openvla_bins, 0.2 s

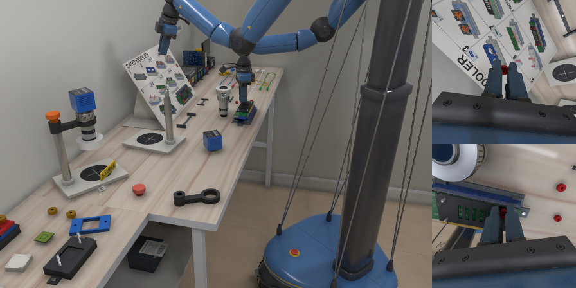R 119 -199 1672, 2 89 45, -14 -45 88, 12. L -217 -380 1551, -27 77 58, 39 64 -66, 13. Base. Camera 646, -2 -89 -45

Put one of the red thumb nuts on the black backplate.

128 128 128 128 133 130 73 128 128 128 128 128 128 0 128 128 128
